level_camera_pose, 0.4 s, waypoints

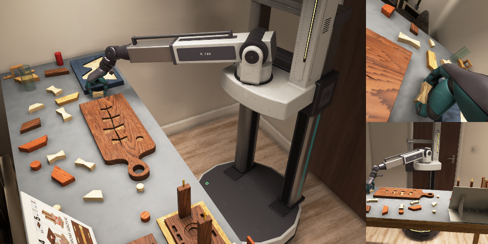R -454 993 1531, 1 100 0, -99 1 -13, 49, tips 16 15 122, 23 79 123, 6 79 123, -8 30 73, -17 31 64. Base. Camera 1018, -1 61 79, 100 2 0
R386748633501600500401501487049t500500500i500500500m500500500r500500500l500500500 B500500500

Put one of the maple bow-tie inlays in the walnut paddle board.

R391736624501600500402501478034t501513497i499492499m500491498r500499495l500499495
